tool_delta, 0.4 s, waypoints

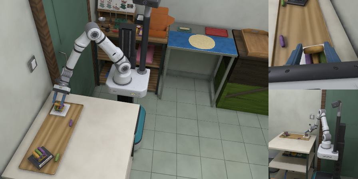R -489 1252 1094, -22 59 -78, -96 0 27, 52. Base. Camera 2180, 3 71 71, 100 -5 0

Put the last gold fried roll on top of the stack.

R498500510500500500516 B500500500
